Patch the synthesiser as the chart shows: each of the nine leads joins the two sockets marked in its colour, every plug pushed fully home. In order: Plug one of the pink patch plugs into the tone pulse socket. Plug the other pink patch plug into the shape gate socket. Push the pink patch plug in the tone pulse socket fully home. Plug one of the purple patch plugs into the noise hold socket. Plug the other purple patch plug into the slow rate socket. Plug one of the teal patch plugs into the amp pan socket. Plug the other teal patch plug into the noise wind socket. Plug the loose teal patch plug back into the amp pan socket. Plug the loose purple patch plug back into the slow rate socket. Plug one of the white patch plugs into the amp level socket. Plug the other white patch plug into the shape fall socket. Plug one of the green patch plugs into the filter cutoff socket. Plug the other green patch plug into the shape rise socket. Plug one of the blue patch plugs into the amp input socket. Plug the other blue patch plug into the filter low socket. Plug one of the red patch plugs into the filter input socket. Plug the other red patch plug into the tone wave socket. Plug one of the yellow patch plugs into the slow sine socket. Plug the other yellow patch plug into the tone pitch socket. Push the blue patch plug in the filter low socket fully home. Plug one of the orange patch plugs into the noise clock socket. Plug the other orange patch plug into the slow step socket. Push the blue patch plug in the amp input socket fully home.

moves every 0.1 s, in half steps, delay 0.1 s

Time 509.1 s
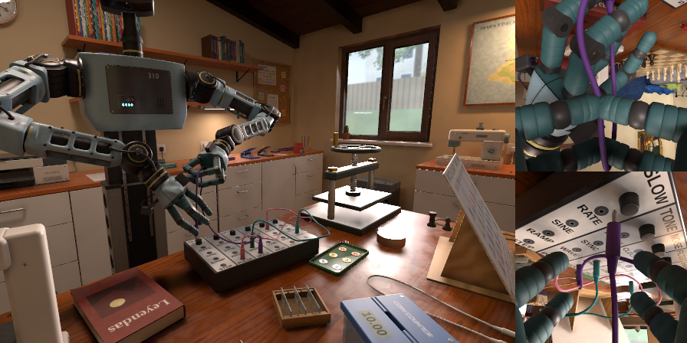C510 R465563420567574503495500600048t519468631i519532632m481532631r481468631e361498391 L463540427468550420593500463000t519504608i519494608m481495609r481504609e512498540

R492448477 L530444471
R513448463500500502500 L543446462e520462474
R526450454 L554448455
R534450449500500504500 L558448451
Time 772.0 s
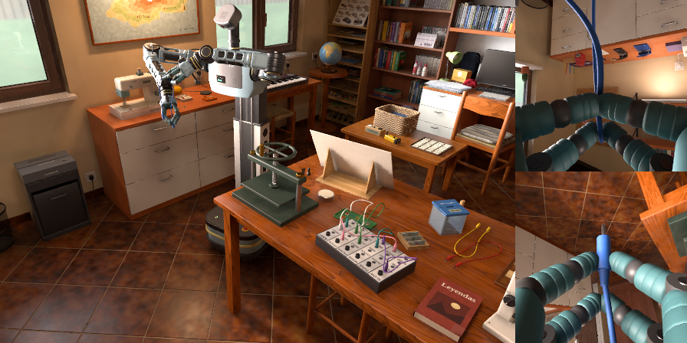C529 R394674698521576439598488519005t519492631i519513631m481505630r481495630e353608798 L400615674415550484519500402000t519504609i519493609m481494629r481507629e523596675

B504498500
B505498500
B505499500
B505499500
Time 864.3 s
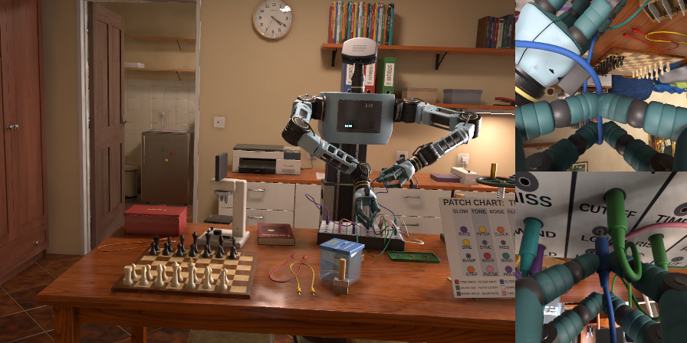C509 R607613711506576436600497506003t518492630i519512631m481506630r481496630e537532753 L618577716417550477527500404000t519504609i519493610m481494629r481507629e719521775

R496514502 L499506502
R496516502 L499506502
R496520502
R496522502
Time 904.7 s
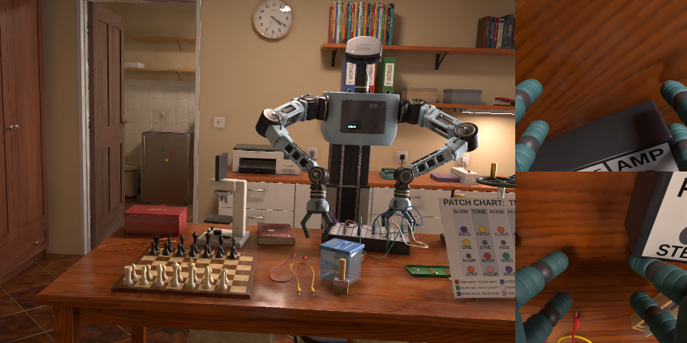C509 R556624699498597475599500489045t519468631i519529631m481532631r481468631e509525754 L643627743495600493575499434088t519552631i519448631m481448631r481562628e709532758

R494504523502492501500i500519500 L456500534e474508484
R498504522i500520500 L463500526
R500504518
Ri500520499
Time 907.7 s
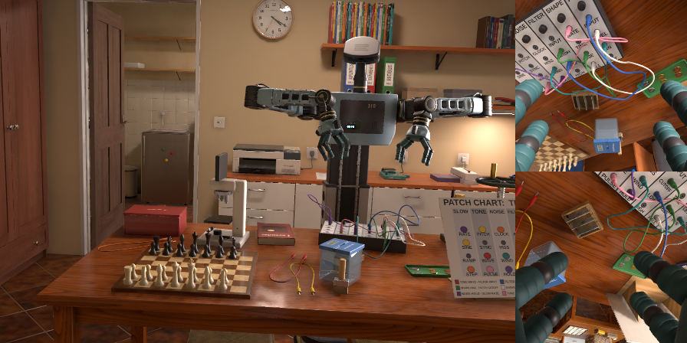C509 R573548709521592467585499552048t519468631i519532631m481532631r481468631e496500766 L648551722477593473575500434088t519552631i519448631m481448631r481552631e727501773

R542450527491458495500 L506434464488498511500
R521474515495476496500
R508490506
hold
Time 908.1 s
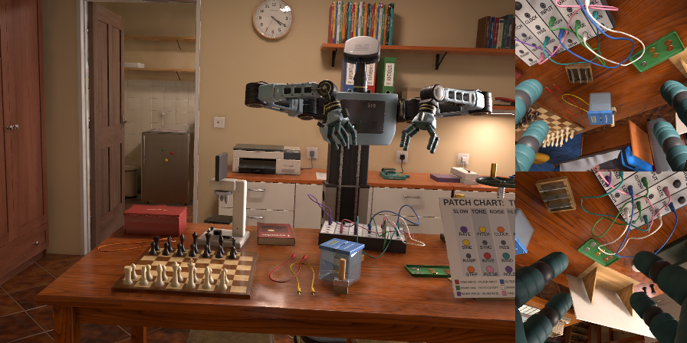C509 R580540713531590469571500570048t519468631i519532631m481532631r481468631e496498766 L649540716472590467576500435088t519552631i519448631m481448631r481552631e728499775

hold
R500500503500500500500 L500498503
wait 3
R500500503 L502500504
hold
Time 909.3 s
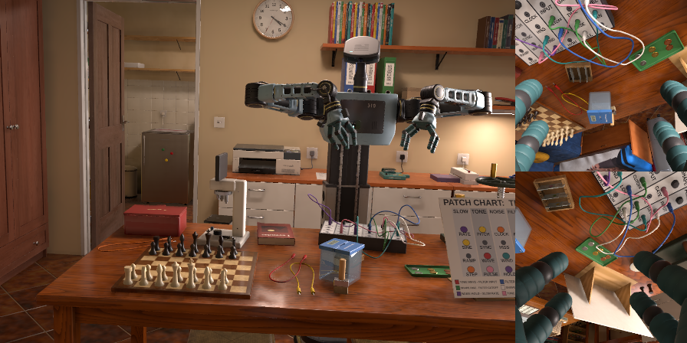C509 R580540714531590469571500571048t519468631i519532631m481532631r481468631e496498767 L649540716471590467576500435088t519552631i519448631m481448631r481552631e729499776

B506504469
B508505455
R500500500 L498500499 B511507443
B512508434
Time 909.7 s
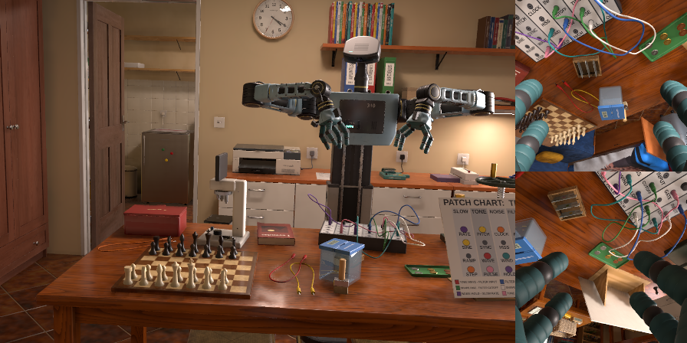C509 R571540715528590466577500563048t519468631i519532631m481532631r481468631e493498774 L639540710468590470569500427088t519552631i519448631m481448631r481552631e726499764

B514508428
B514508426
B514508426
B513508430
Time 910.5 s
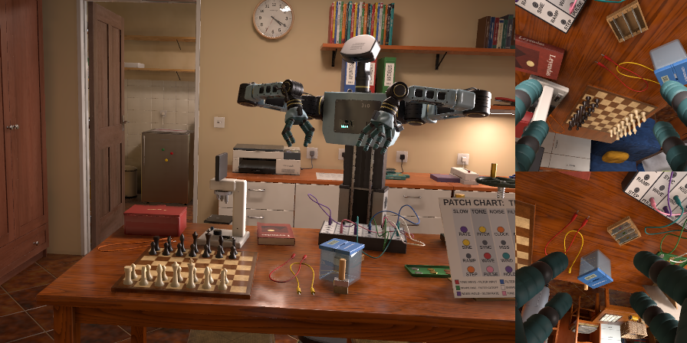C509 R538540726513590458596500529048t519468631i519532631m481532631r481468631e488498812 L599540697459590484536500407088t519552631i519448631m481448631r481552631e699499713

hold
hold
hold
hold
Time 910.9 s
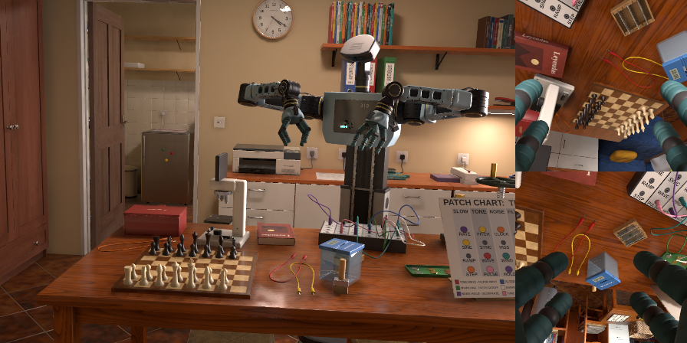C509 R535540728512590457596500526048t519468631i519532631m481532631r481468631e488498816 L596540697459590486533500406088t519552631i519448631m481448631r481552631e694499708

hold
L535518477501506493500t500494500i500505500m500506500r500494500
L567536454501510486500t500488493i500511493m500512492r500488492
L595550435502514481500t500488491i500511492m500512490r500488491
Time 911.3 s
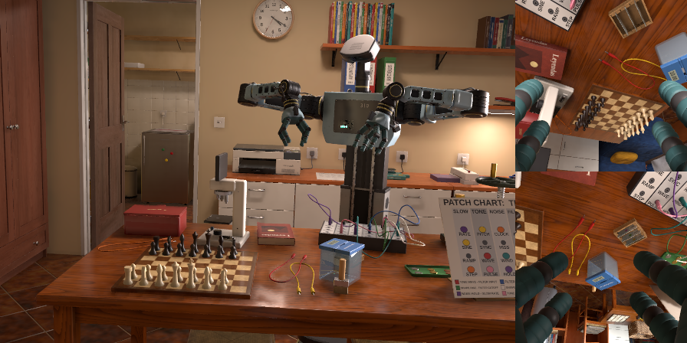C509 R535540728512590458596500526048t519468631i519532631m481532631r481468631e488498816 L598542695460591486532500405082t519549631i519450631m481451631r481549631e695499709

L603554429504516480500t500482483i500517484m500518483r500482483
L603556429504516480500t500486486i500515485m500515486r500485486
L603556429502516478500t500489488i500512487m500512488r500488488
L601556430502516478500t500492493i500509491m500509492r500492492
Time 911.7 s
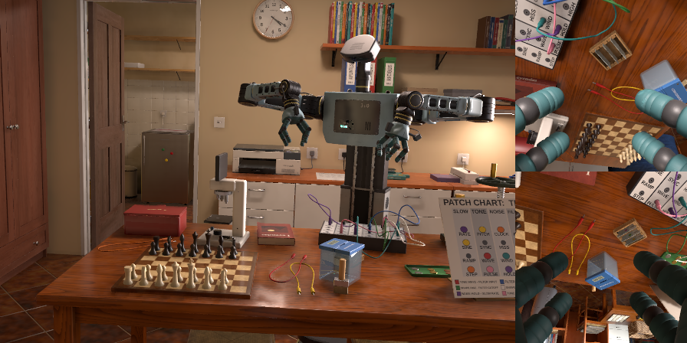C509 R535540728512590458596500526048t519468631i519532631m481532631r481468631e488498816 L615551683469595492523499403043t519528614i519469616m481471615r481530615e703504713

L603556429502516476500t500492497i500508495m500508496r500492496
L603556429502516476500t500497499i500509498m500508498r500492498
L603556429502516476500t500496500i500503499r500497499e502506501
L603556429502516478500t500498499i500502498m500502498r500497498e497506497
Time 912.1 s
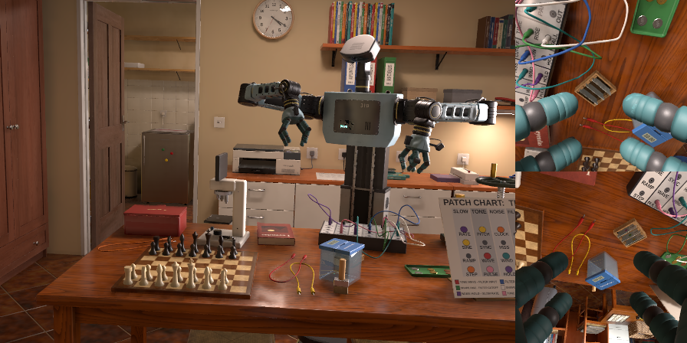C509 R535540728512590458596500526048t519468631i519532631m481532631r481468631e488498816 L632561671481598496513499401026t519521609i519479609m481480609r481520610e706507716

L601556428502516478500t500493497i500508495m500508495r500491495e492504494
L600556429501514477500t500498499i500505498m500504498r500495498e486506489
L597558432501514477500t500495497i500510495m500509495r500491495
L579568445500512482500t500502502i500498503m500497503r500503503
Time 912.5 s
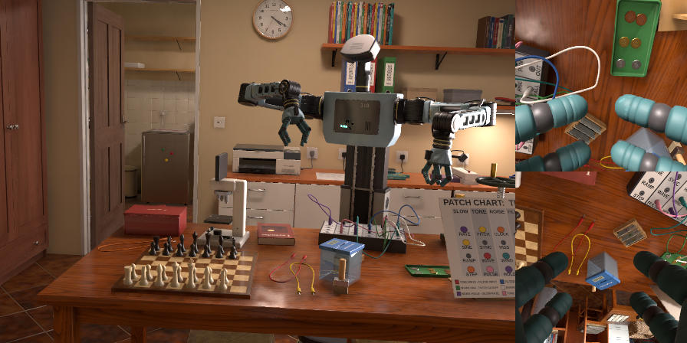C509 R535540728512590458596500526048t519468631i519532631m481532631r481468631e488498816 L649570658492600500504500400016t519516607i519485606m481486606r481514606e706508715

L557582462500508487500
L532596480499506492500
L515606491
L504612498
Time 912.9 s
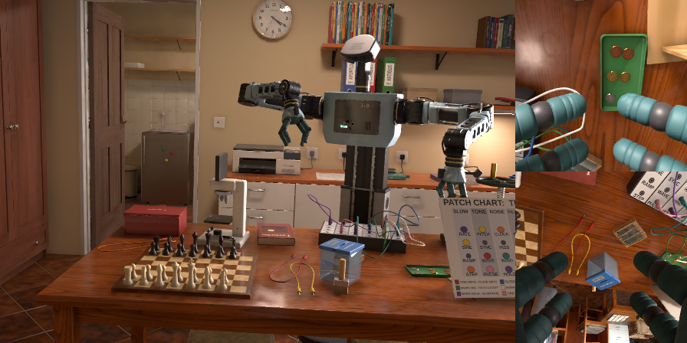C509 R535540728511590458596500526048t519468631i519532631m481532631r481468631e488498816 L659585652499600501499501400019t519518609i519483609m481483609r481517609e702510713

L500616500r500501500
L499616502
L497614503
L499598504
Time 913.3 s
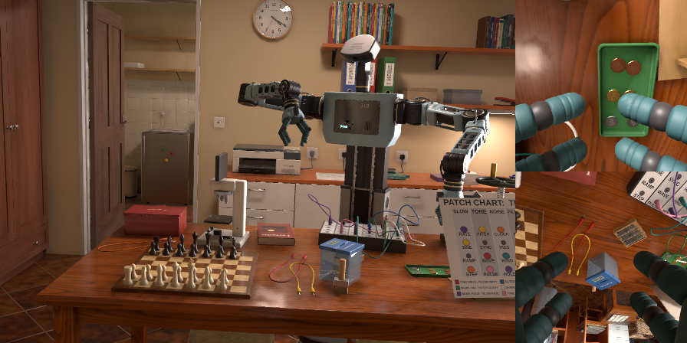C509 R535540728511590458596500526048t519468631i519532631m481532631r481468631e488498816 L659604651500600501498501400020t519518609i519482609m481483609r481518609e698516710

L499576504e470524489
L497546503
hold
L499504502
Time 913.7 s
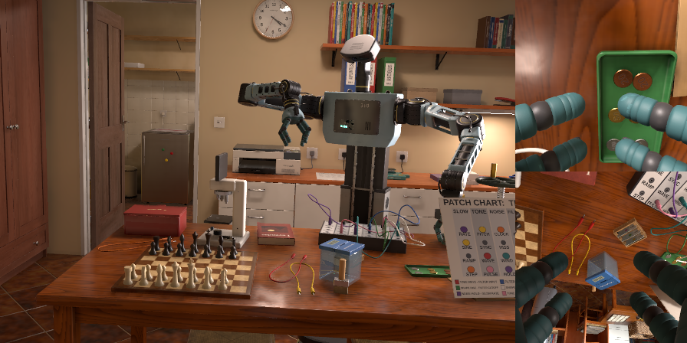C509 R535540728511590458596500526048t519468631i519532631m481532631r481468631e488498816 L659616652500600501498501400020t519518609i519482609m481482609r481518609e693521708

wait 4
L499498502
hold
hold
L499524504
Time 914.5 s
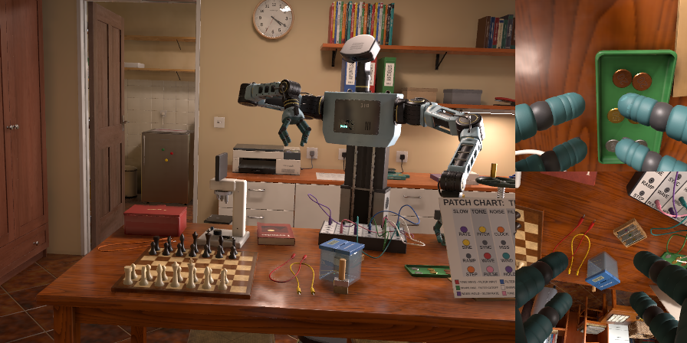C509 R535540728512590458596500526048t519468631i519532631m481532631r481468631e488498816 L659617651500600500498500400020t519518609i519482609m481482609r481518609e692521708

L498552506
L499572507
L499576507
L499568507
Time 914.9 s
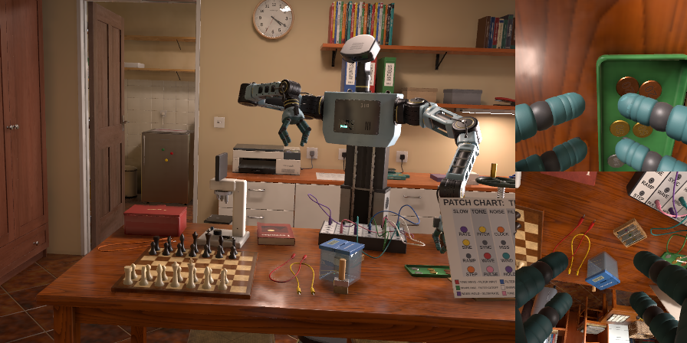C509 R535540728511590458596500526048t519468631i519532631m481532631r481468631e488498816 L659625652500600501498501400020t519518609i519482609m481482609r481518609e689525707

L499558507
L501542506
L500530503
L500520503
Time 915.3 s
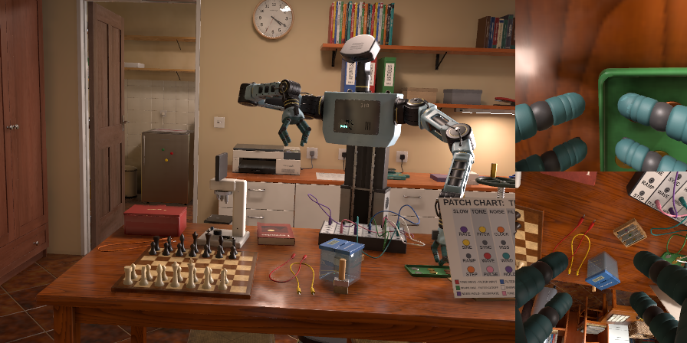C509 R535540728511590458596500526048t519468631i519532631m481532631r481468631e488498816 L659635653500600501498501400020t519518609i519482609m481482609r481518609e684531707

L500514503
L502508501
hold
hold
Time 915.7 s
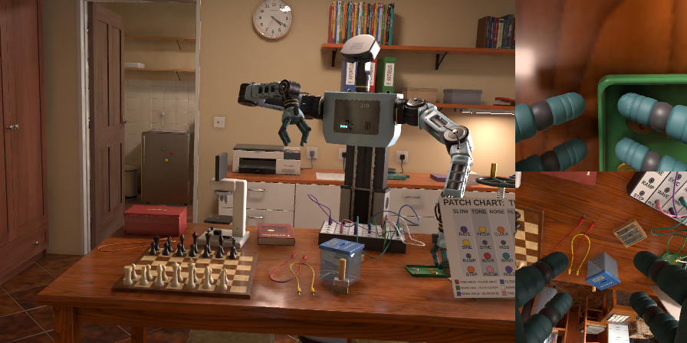C509 R535540728512590458596500526048t519468631i519532631m481532631r481468631e488498816 L659637652500600500499500400020t519518609i519482609m481482609r481518609e682533707

hold
Lt500495500i500505500m500505500r500495500
hold
Lt500495500i500505500m500505500r500495500
Lt500495500i500505500m500505500r500495500
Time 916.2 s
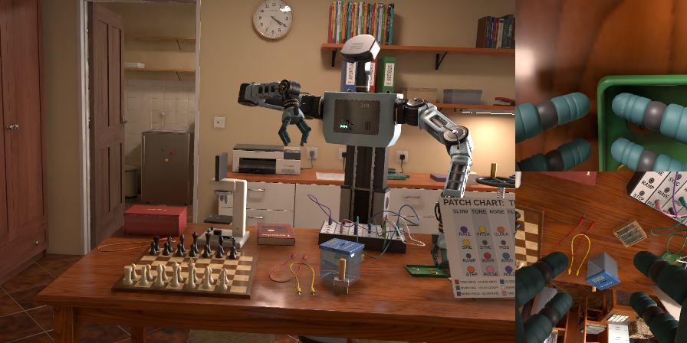C509 R535540728512590458596500526048t519468631i519532631m481532631r481468631e488498816 L659638652500600500498500400012t519514609i519486609m481486609r481514609e682534707

Lt500495500i500505500m500505500r500495500
Lt500495500i500505500m500505500r500495500
Lt500495500i500505500m500505500r500495500
Lt500499500i500500499m500505500r500499500
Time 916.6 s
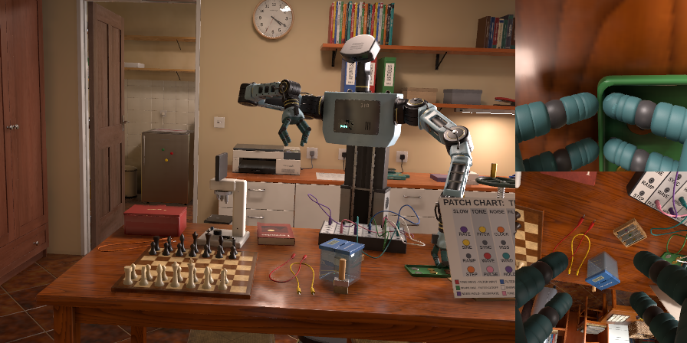C509 R535540728512590458596500526048t519468631i519532631m481532631r481468631e488498816 L659638652500600500498500400001t519508610i519491610m481492609r481509610e682534707

Lt500499499i500502498m500502498r500498498
Lt500498497i500505496m500504496r500496496
Lt500497497r500495496
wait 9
L500498503500502500500
hold
hold
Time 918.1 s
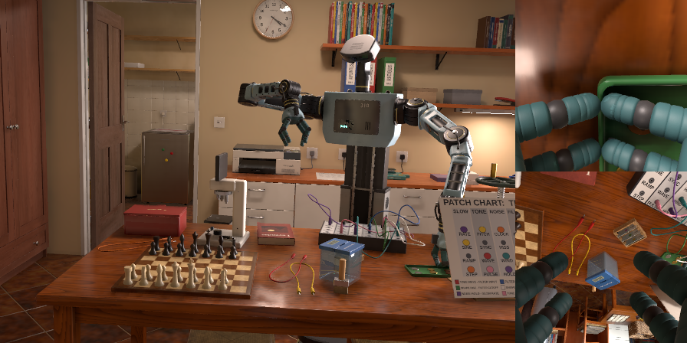C509 R535540728512590458596500526048t519468631i519532631m481532631r481468631e488498816 L659638653500600500498500400000t519508609i519492609m481493609r481508609e682534707

hold
L498498512
L499498520
L498498527
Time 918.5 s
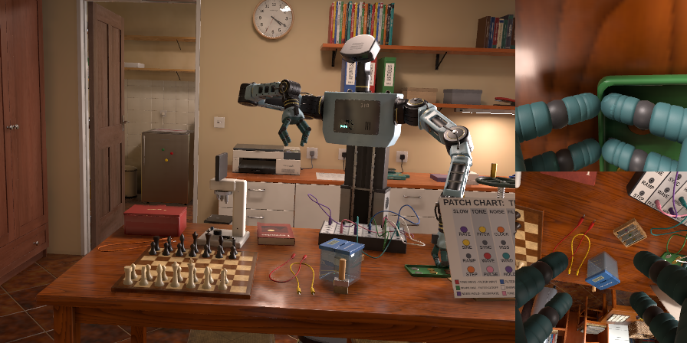C509 R535540728512590458596500526048t519468631i519532631m481532631r481468631e488498816 L659638653500600500498500400000t519508609i519492609m481493609r481508609e683533707

L499498530
L497498532
L499498530
L499498530
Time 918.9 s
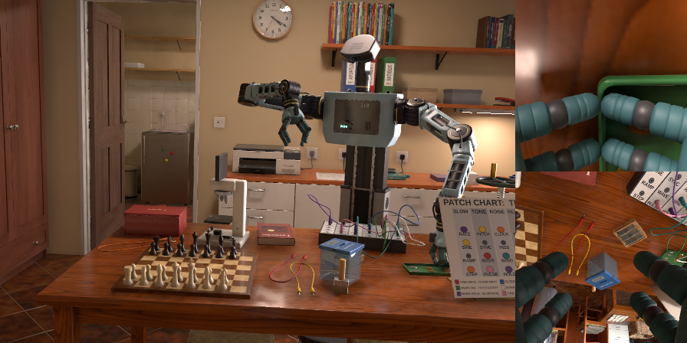C509 R535540728512590458596500526048t519468631i519532631m481532631r481468631e488498816 L658638657500600500498500400000t519508609i519492609m481493609r481508609e686532707

L499498530
L498498527
L498498524
L499498517
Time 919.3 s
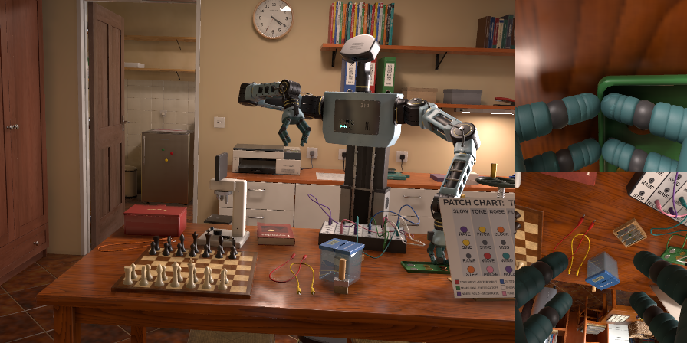C509 R535540728512590458596500526048t519468631i519532631m481532631r481468631e488498816 L658638662500600500498500400000t519508609i519492609m481493609r481508609e689530708

hold
hold
L500498503
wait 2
L500498513
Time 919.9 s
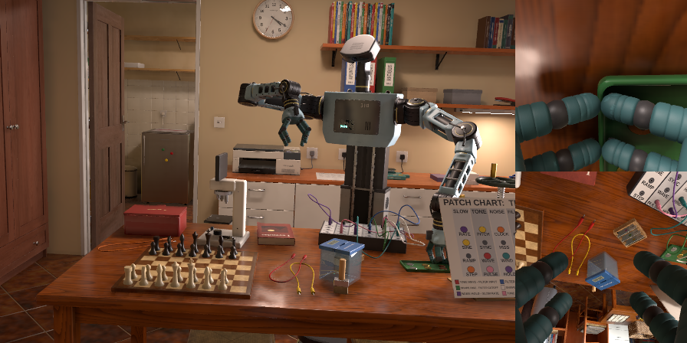C509 R535540728512590458596500526048t519468631i519532631m481532631r481468631e488498816 L658638664500600500498500400000t519508609i519492609m481493609r481508609e690529709

L500498526500502500500
L499498536
L497498539
L497498539500502500500
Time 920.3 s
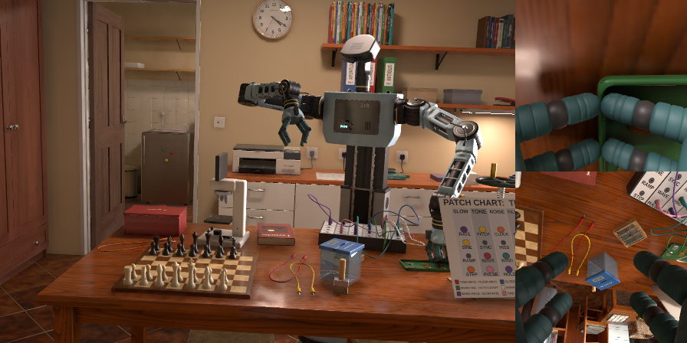C509 R535540728512590458596500526048t519468631i519532631m481532631r481468631e488498816 L658638667500600500497500400000t519508609i519492609m481493609r481508609e692529709

L498498540
L498498540500502500500
L498498540
L498498537
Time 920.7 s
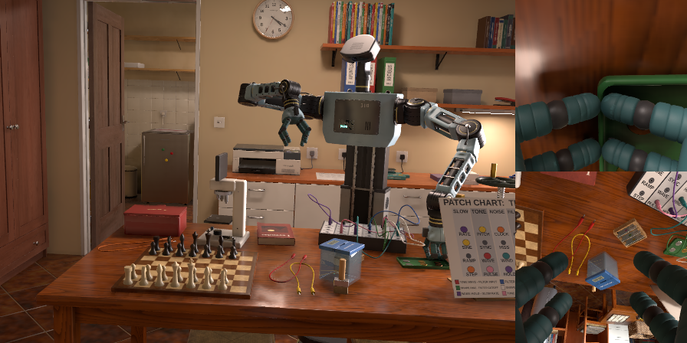C509 R535540728512590458596500526048t519468631i519532631m481532631r481468631e488498816 L657638673500600500496500400000t519508609i519492609m481493609r481508609e695527711

L498498537500502500500
L498498537
L497498539
L498498537
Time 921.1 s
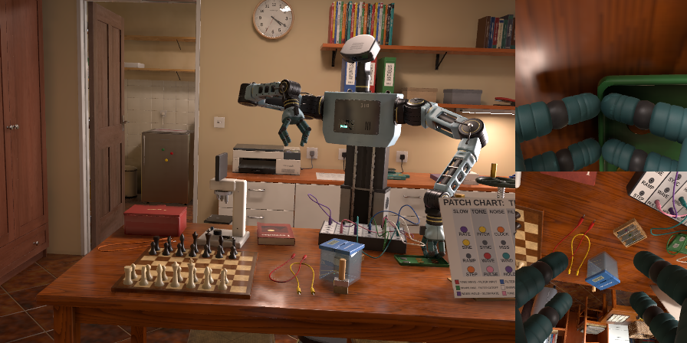C509 R535540728512590458596500526048t519468631i519532631m481532631r481468631e488498816 L657638679500600500495500400000t519508609i519492609m481493609r481508609e698526712

L499498533500502500500
hold
hold
hold
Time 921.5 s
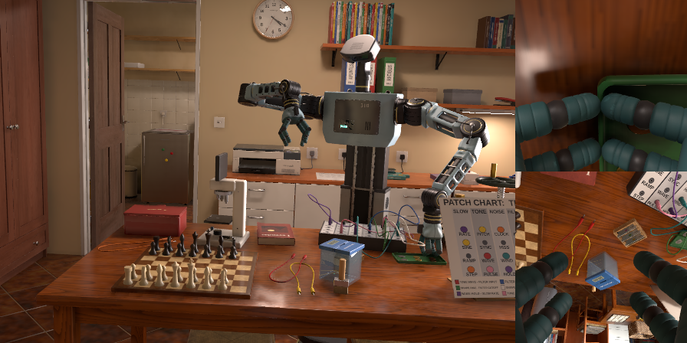C509 R535540728512590458596500526048t519468631i519532631m481532631r481468631e488498816 L657638684500600500495500400000t519508609i519492609m481493609r481508609e700526713

L500498503
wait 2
Lt500499499i500502499m500502498r500498498
Lt500499500i500499500m500501500r500501500
Lt500502500i500498500m500498500r500502500
Lt500504500i500496500m500496500r500504500
Lt500510500i500491500m500490500r500509500
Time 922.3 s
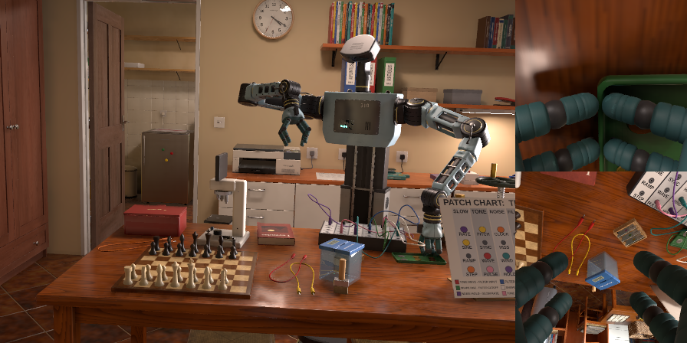C509 R535540728512590458596500526048t519468631i519532631m481532631r481468631e488498816 L657638684500600500494500400003t519509609i519490609m481491609r481510609e700526713

Lt500509500
Lt500506500r500505500
Li500498500
hold
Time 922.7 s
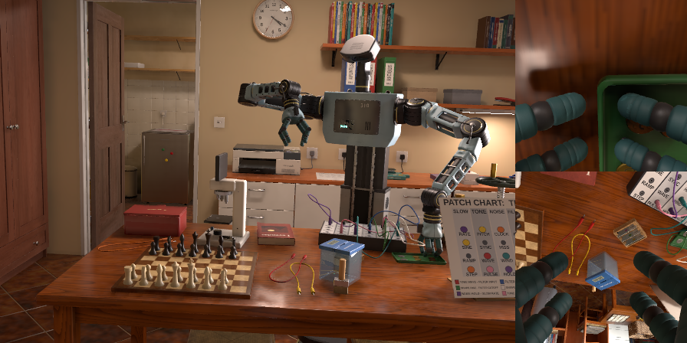C509 R535540728512590458596500526048t519468631i519532631m481532631r481468631e488498816 L657637684500600500494500400020t519518609i519482609m481482609r481518609e700526713

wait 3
L500496503
L500490503
L502484501
L502478501
L506478502
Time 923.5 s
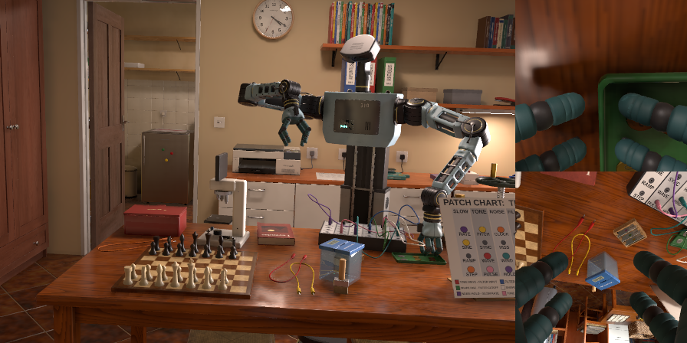C509 R535540728512590458596500526048t519468631i519532631m481532631r481468631e488498816 L657636684500600500494500400020t519518609i519482609m481482609r481518609e700525714

L513480500
L520482501
L523484501
L520488501
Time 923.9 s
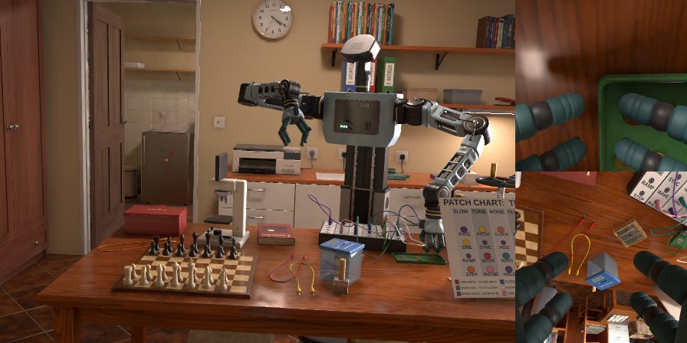C509 R535540728512590458596500526048t519468631i519532631m481532631r481468631e488498816 L659633684500600500494500400020t519518609i519482609m481482609r481518609e703523715

hold
hold
L503498503
hold
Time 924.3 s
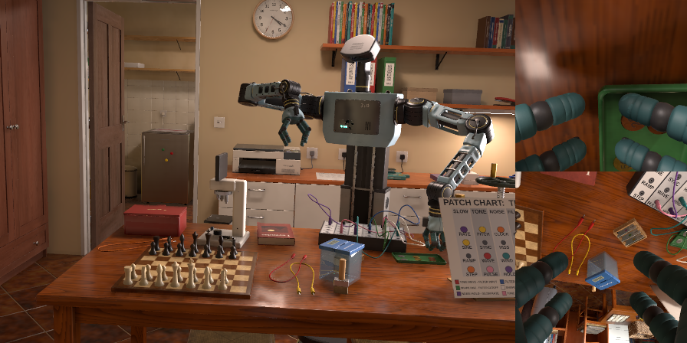C509 R535540728512590458596500526048t519468631i519532631m481532631r481468631e488498816 L661632684500600500494500400020t519518609i519482609m481482609r481518609e705522716

hold
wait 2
L504476501
L507454501
L507432501
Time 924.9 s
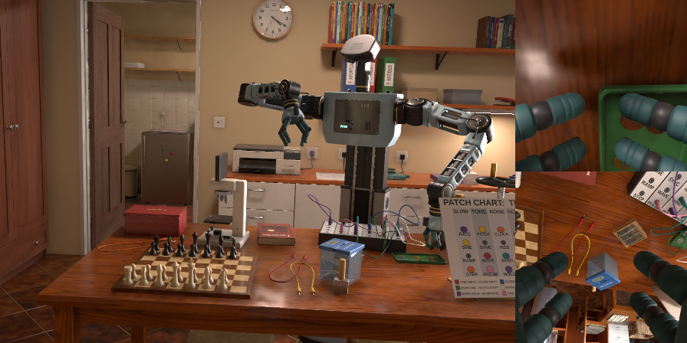C509 R535540728512590458596500526048t519468631i519532631m481532631r481468631e488498816 L662630684500600500494500400020t519518609i519482609m481482609r481518609e705522717

L507422501
L504414501
L502408501
L499404502
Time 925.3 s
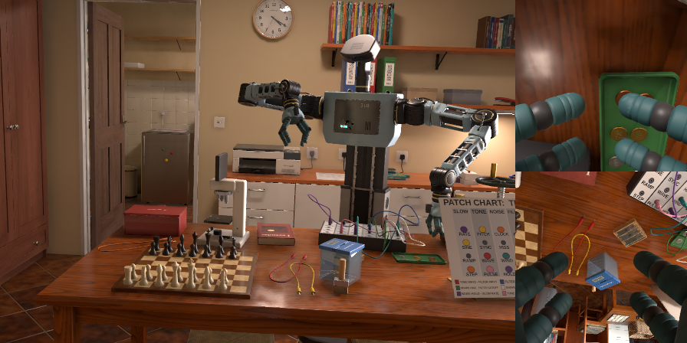C509 R535540728512590458596500526048t519468631i519532631m481532631r481468631e488498816 L663617684500600499494499400020t519518609i519482609m481482609r481518609e711517721

L500404503
L500410503
L500420503
L499446502
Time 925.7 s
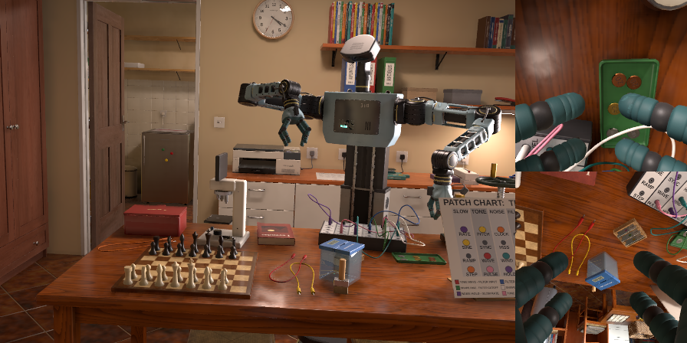C509 R535540728512590458596500526048t519468631i519532631m481532631r481468631e488498816 L663601684500600499494499400020t519518609i519482609m481482609r481518609e716513727

hold
hold
hold
L500498503
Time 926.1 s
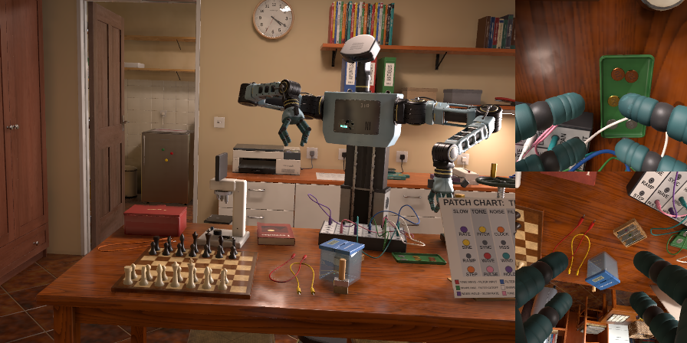C509 R535540728512590458596500526048t519468631i519532631m481532631r481468631e488498816 L663596684500600500494500400020t519518609i519482609m481482609r481518609e718512729

hold
L500470503
L499420502
L496376502
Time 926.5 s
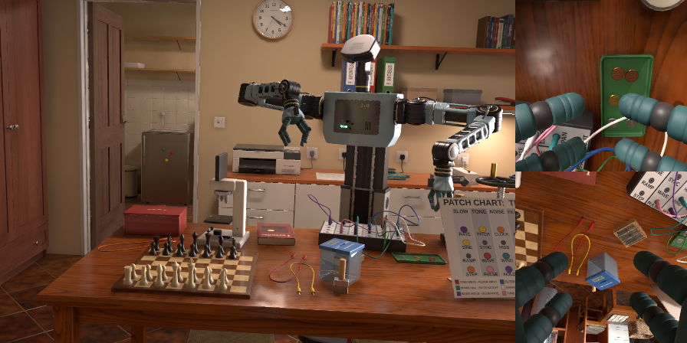C509 R535540728512590458596500526048t519468631i519532631m481532631r481468631e488498816 L663594684500600500494500400020t519518609i519482609m481482609r481518609e718512729

L491354505500498503500
L468362510501494506500
L434384518500488513500
L398408523499484520500
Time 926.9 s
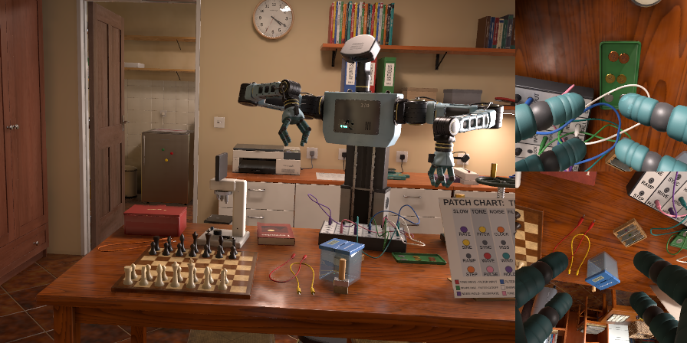C509 R535540728512590458596500526048t519468631i519532631m481532631r481468631e488498816 L660571685498600499497499400020t519518609i519482609m481482609r481518609e721510733

L373426528498480524500
L362434532498478527500
Re501500498 L356436534497476529500e456482443
L356436534496476530500e452476442
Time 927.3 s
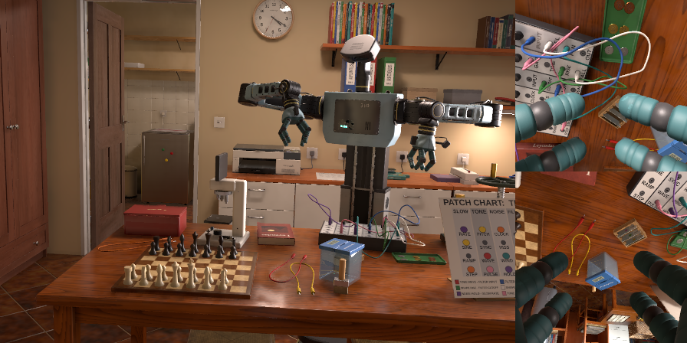C509 R535540728511590458596500526048t519468631i519532631m481532631r481468631e488498816 L639559689485599496509497400020t519518609i519482609m481482609r481518609e716509727

L356436534496476530500e443470440
L357438535497476532500
L354438535497476532500
L367444533497478529500
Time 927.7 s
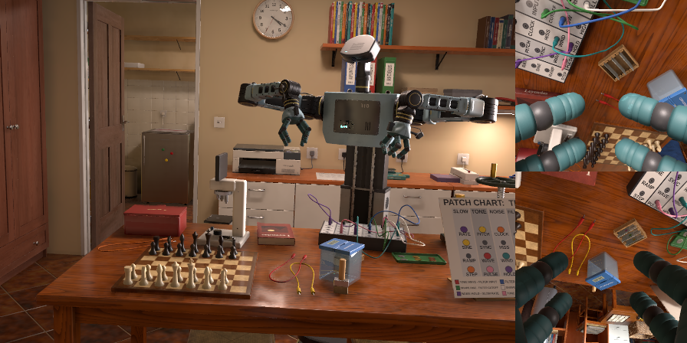C509 R535540728511590458596500526048t519468631i519532631m481532631r481468631e488498816 L615548694470595490523497403020t519518609i519482609m481482609r481518609e707505717

L389452528498482524500
L424466520498488519500
L459480513
L484492507
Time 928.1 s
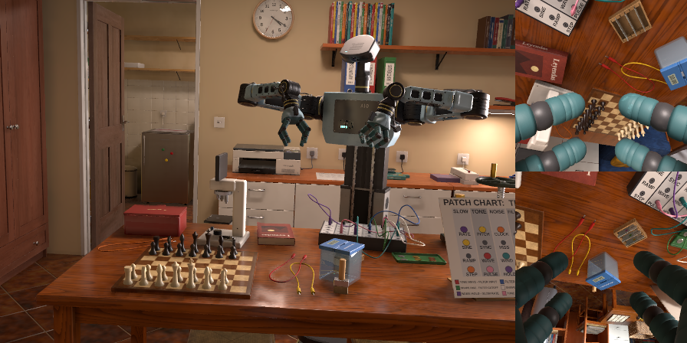C509 R535540728512590458596500526048t519468631i519532631m481532631r481468631e488498816 L597541697460591485533499406020t519518609i519482609m481482609r481518609e696501709

hold
hold
hold
hold
B500498501
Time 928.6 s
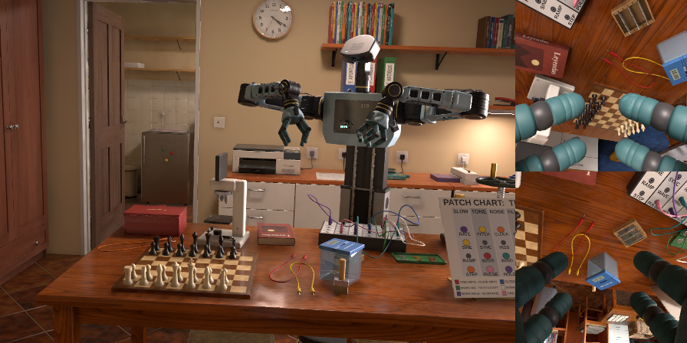C509 R535540728512590458596500526048t519468631i519532631m481532631r481468631e488498816 L596540698459590485533500406020t519518609i519482609m481482609r481518609e694500708

B499495503
B497491505
B496487507
B495484509
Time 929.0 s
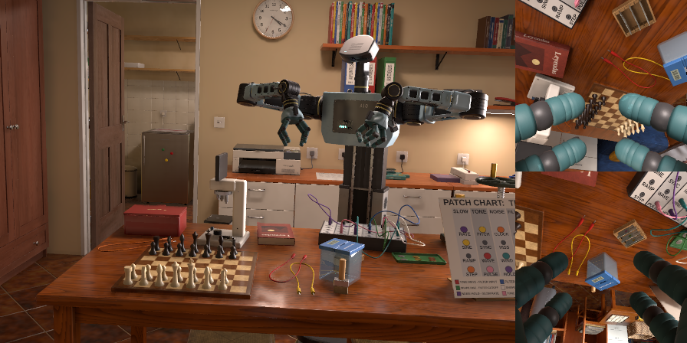C509 R534540729512590458596500527048t519468631i519532631m481532631r481468631e487498816 L595541699459590485534500406020t519518609i519482609m481482609r481518609e694500710

B495480511
B494476514
B493473516
B492470517
